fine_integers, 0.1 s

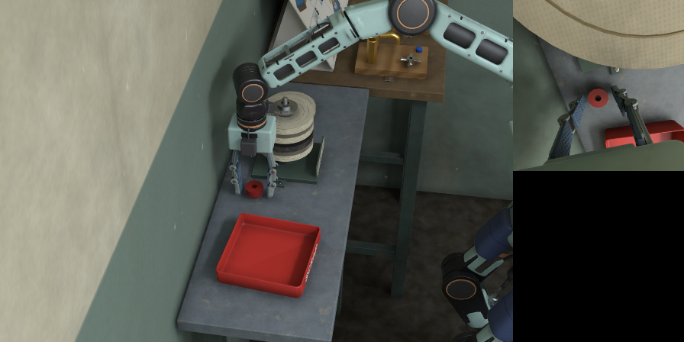R 664 6 879, 0 0 -100, -99 12 0, 60. Base. Camera 530 1445 2164, 7 -76 -65, -100 -6 -3
66412,644,87898,20804,-23486,16,6034,0,0,0

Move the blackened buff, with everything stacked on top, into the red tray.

66412,644,89298,21412,-22934,18,6033,-4,5,0
